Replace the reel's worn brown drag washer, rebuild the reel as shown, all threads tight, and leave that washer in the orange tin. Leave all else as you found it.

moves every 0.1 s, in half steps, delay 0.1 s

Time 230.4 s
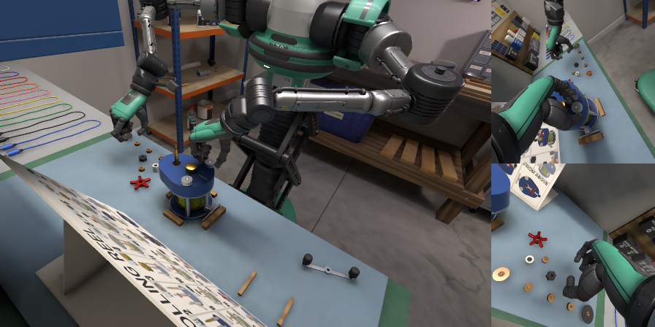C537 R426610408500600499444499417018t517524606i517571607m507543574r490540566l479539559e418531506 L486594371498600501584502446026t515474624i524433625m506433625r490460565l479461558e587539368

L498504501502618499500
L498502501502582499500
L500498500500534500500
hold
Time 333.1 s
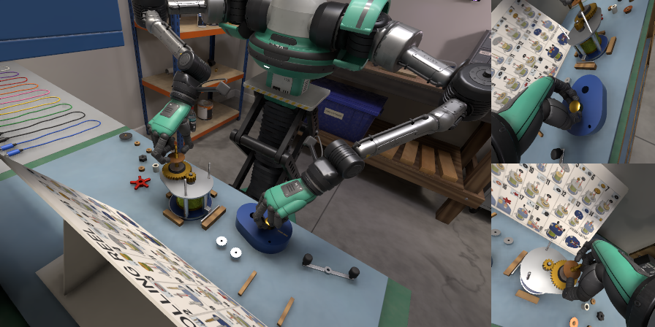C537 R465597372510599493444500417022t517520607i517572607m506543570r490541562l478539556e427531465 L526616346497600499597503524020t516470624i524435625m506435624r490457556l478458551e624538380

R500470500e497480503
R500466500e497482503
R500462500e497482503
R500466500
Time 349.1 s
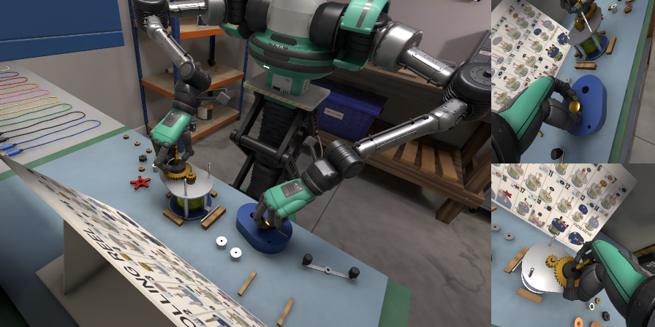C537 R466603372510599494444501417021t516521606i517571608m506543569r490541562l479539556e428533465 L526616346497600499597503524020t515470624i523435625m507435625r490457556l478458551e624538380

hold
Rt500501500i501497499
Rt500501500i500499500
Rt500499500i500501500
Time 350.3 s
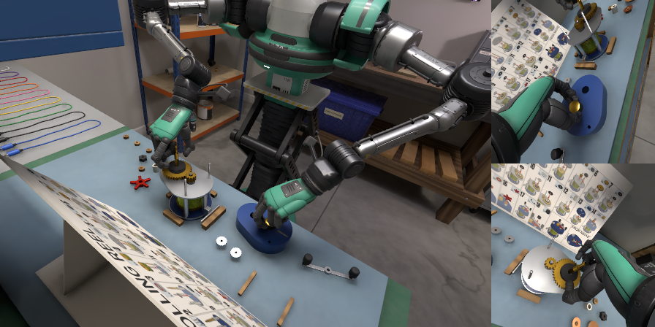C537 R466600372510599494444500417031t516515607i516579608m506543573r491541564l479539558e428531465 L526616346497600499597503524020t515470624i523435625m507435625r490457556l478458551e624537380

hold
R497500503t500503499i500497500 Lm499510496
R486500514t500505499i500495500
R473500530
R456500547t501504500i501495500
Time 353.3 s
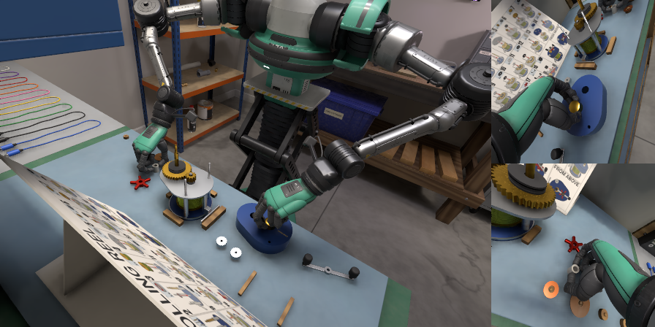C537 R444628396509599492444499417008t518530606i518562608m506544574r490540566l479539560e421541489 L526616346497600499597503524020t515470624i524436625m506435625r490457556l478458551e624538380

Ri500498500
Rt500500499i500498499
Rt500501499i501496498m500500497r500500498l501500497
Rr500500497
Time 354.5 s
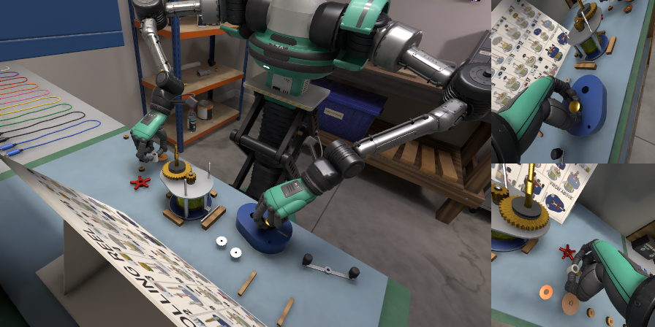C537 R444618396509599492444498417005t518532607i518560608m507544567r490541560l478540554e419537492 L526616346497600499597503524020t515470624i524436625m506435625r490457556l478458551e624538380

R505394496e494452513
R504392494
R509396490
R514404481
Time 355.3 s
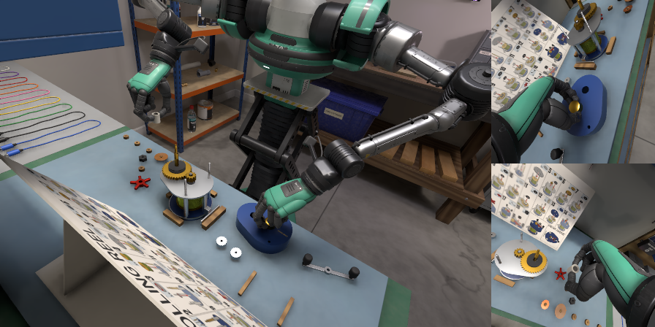C537 R451580388509599492444498417005t518532607i518560608m507544568r490541560l479540554e419521487 L526616346497600499597503524020t515470624i524436625m506435625r490457556l478458551e624538380

R543516446499500498500m500500501e522506435
R528520467
R512514487
hold
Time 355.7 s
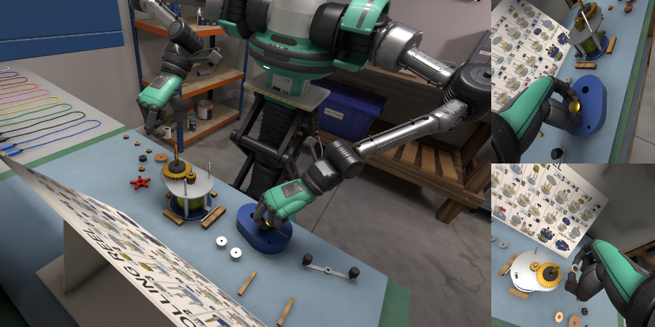C537 R461583376510599493444499417005t518532607i518560608m507543568r490541560l479540554e424522472 L527616346497600499597503524020t515470624i524436625m506435625r490457556l478458551e624538380

hold
hold
R512502493
R525502486503500501500
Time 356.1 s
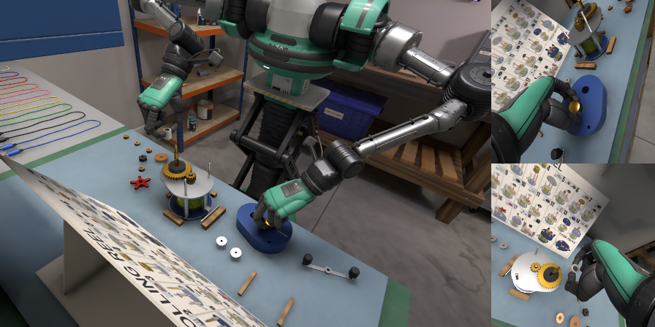C537 R460583375510599492444499417005t518532607i518560608m507544568r490541560l479540554e424522472 L526616346497600499597503524020t515470624i524436625m506435625r490457556l478458551e624538380

R526502485
R523500489
R512500493
R504502499
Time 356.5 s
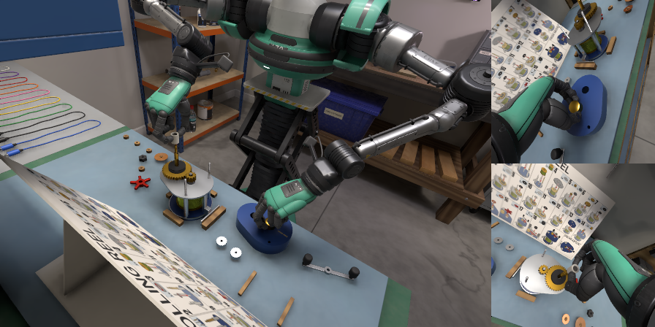C537 R466584372509599494444500417005t518532607i518560608m507544568r490541560l479540554e427523466 L526616346497600499597503524020t515470624i524436625m506435625r490457556l478458551e624538380

R498514501
R501526502
R501530502
R500528500
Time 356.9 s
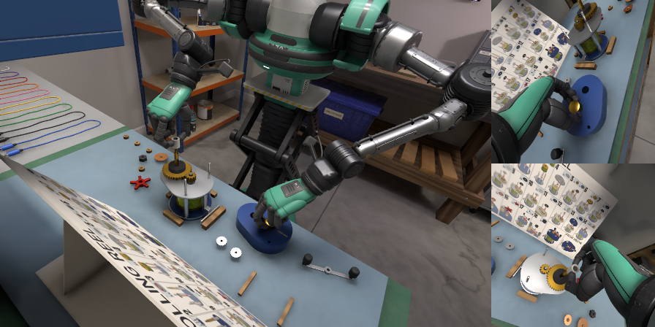C537 R466588372509599494444500417005t518532607i518560608m507544568r490541560l479540554e427524466 L526616346497600499597503524020t515470624i524436625m506435625r490457556l478458551e624538380

R499518498
R500508500
R500502500501500502500
R503500501
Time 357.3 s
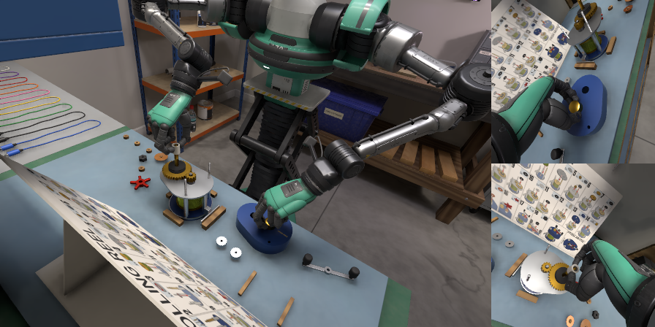C537 R466591372509599494444500417005t518532607i518560608m507544568r490541560l479540554e427526465 L526616346497600499597503524020t515470624i524436625m506435625r490457556l478458551e624538380

R501500502
Re499494503
R498502501
hold
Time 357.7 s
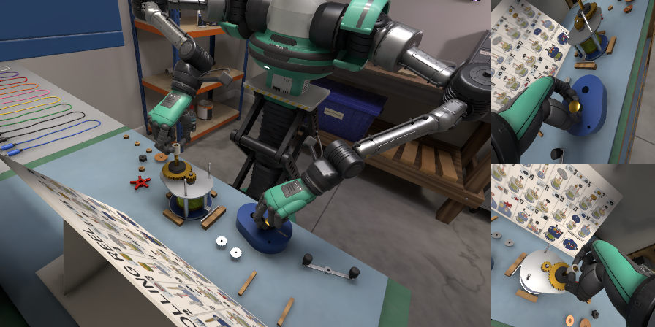C537 R466591372509599494444500417005t518532607i518560608m507544568r490541560l479540554e427526465 L526616346497600499597503524020t515470624i524436625m506435625r490457556l478458551e624538380

R500504500
R500504500
R500514500
R501522502
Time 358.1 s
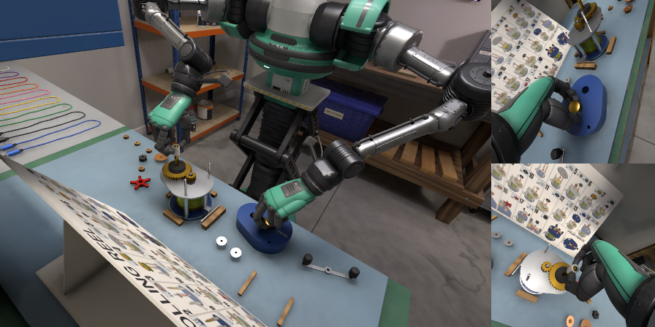C537 R466592372509599494444500417005t518532607i518560608m507544568r490541560l479540554e428526465 L526616346497600499597503524020t515470624i524436625m506435625r490457556l478458551e624537380

R501526502
R501528502
R500526500
R500522500t500501499i500498499
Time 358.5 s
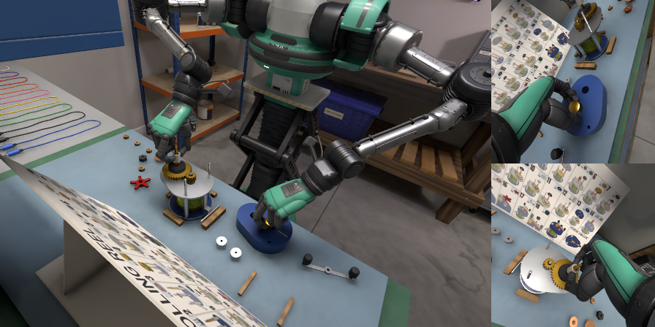C537 R466598372509599494444500417005t518532606i518560608m507544568r490541560l479540554e428529464 L526616346497600499597503524020t515470624i524436625m506435625r490457556l478458551e624537380

R500514500i500499500
Rt500499500i500501500
Rt500498500
Rt500497500i500502499
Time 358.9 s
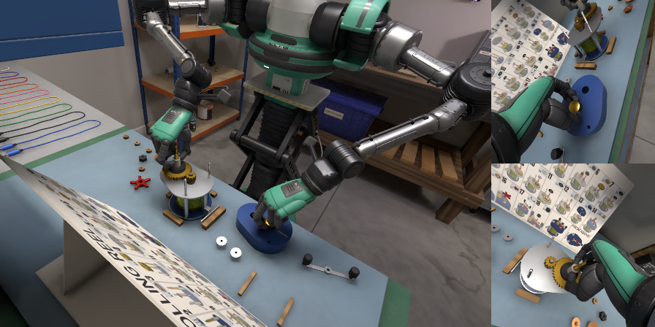C537 R466601372509599494444500417005t518532606i518561608m507544568r490541560l479540554e428531464 L526616346497600499597503524020t515470624i524436625m506435625r490457556l478458551e624537380

Rt500497501i500502500
R500496500t499495501i499506500m500500501r500500501l500500501
R500484500t499494501i499507500m500500503r500500502l500499502e498486501
R501472502t499496500m500500504r500500503l500499504e497480503
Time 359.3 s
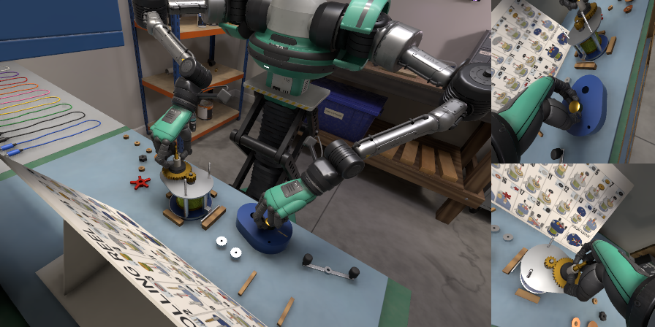C537 R466601372509599494444500417011t517528607i518564608m507544568r490541560l478540555e428531464 L526616346497600499597503524020t515470624i524436625m506435625r490457556l478458551e624537380

R501478502t500498499m500500504r500500503l501499503
Rt500500499
Rm500500502r500500502l500500501
Rl500500501
R498496501r500500502 L500496500
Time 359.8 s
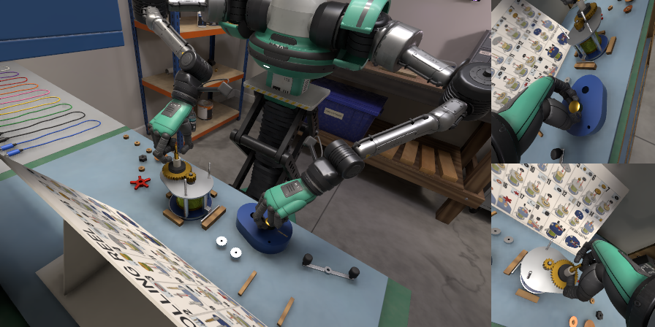C537 R466597372509599494444500417018t517524606i517570608m507543574r490541564l479539559e428528464 L526616346497600499597503524020t515470624i524436625m506435625r490457556l478458551e624537380

R497476503 L500482500
R491452510 L500466500
R478430521501500502500 L501458502
R461424537503500503500e479456545 L501454502
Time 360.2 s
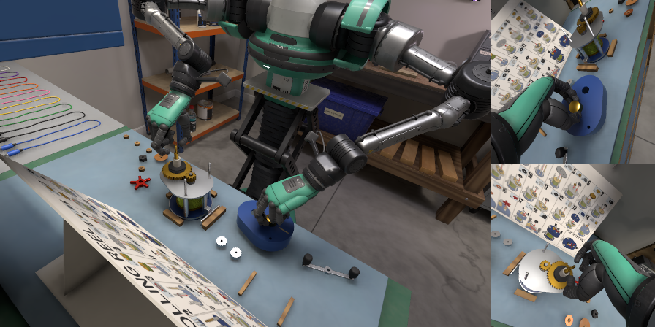C537 R465592373509599494444500417018t517524606i517570608m507543574r490541566l479539559e427526466 L527613346497600499597503524020t515470624i524436625m506435625r490457556l478458551e625536381

R444438554504500505500 L500448500
R428462569 L500442500501498502500
R422482576503500503500 L498430501
R419496579503500503500 L498422501500498500500
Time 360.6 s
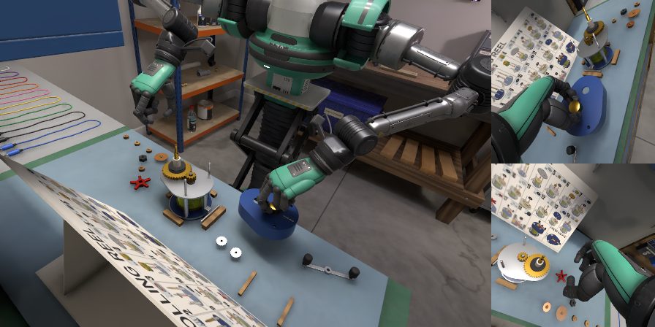C537 R454579384506600495444499417018t517524606i517570608m507543574r490541566l479539559e421520480 L527602346497600499597504525020t515470624i524436625m506435625r490457556l478458551e627533382

R421510577503500503500 L498414501499498498500
R424524573503500503500e494510593 L498414501
R433548565504500505500e500512571 L491416499500498500500
R445570552504500505500 L480420497
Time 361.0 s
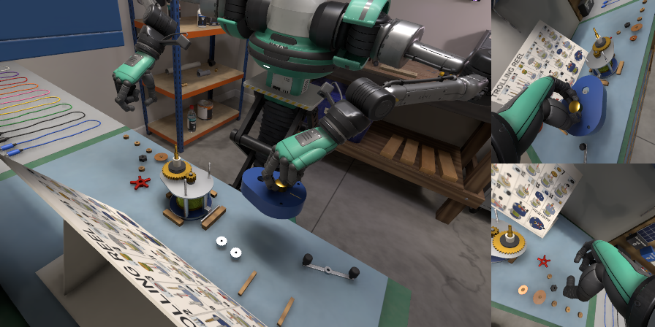C537 R435582402503600497444499417018t517524606i517570608m507543574r490541566l479539559e418522501 L526583346497600498596503526020t515470624i524436625m506435625r490457556l478458551e629530383

R461588537503500503500 L460432497502496499500
R475590523503500503500 L441444498
R485574512 L428464498500498500500t503481494m500510495
R492550507501500502500 L428480496498498501500
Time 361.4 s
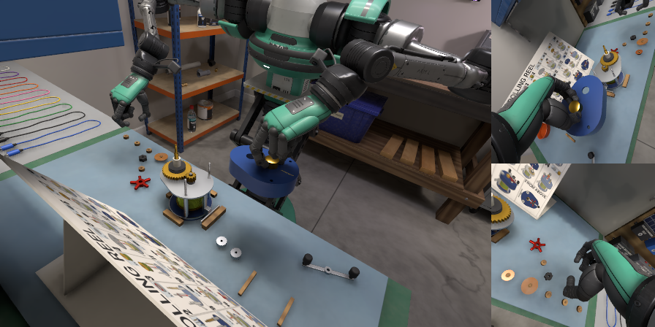C537 R428598409501600499444500417018t517524606i517570608m507543574r490541566l479539559e418527509 L519570346497600499596503528020t515470624i524436625m506435625r490457556l478458551e623528378

R498524505 L441492498500498500500
R501506502 L457496500
L478498500
Le495492498
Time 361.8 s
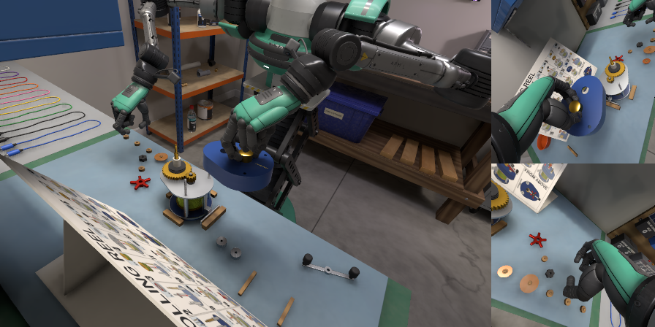C537 R427605410500600500444500417018t517524606i517570608m507543574r490541566l479539559e418529508 L505568346497600499596503529020t516470624i524436625m506435624r490457556l478458551e611529373

hold
hold
hold
Lt500481494m500509497
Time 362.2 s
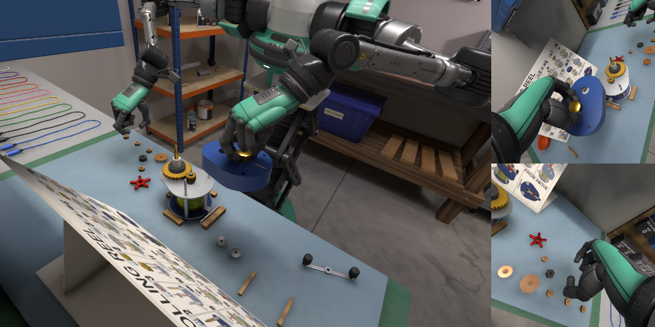C537 R427605410500600500444500417018t517524606i517570608m507543574r490541566l479539559e418529508 L505568345497600499596503529020t516470624i524436625m506435624r490457556l478458551e611528372

hold
L487498510
L466500522503500501500
L440502539504502500500
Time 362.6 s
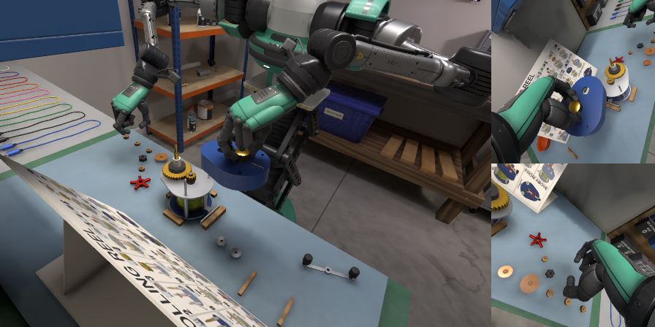C537 R427605410500600500444500417018t517524606i517570608m507543574r490541566l479539559e418529508 L504568346497600499596503529020t515470624i524436625m507435624r490457556l478458551e610528372

L422504552506504500500
L411504559507504502500
L411504559507504502500e423500485
L425502549504504500500
